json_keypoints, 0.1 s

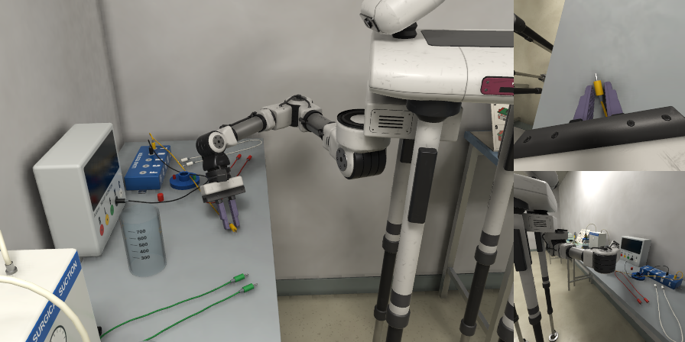R 569 92 16, -32 38 -87, 77 64 0, 19. Base. Camera 254 1060 688, 21 -87 -45, -97 -23 -2
{"arm": {"points": [607.5, 46.6, 120.3, 554.2, 79.9, 16.3, 583.9, 104.8, 16.2]}, "base": [0.0, 0.0, 0.000]}

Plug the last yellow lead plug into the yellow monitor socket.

{"arm": {"points": [607.8, 46.3, 120.1, 561.5, 85.6, 16.1, 577.0, 98.6, 16.1]}}
